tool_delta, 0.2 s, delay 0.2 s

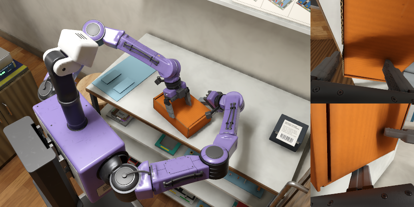R 216 1074 907, -51 63 59, -65 -73 22, 0. L 111 1043 834, 26 92 -28, 75 -1 66, 94. Base. Camera 1131, 0 77 64, 100 0 0

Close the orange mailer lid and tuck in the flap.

R500500500500500500503 L501497504501500499500 B500500500
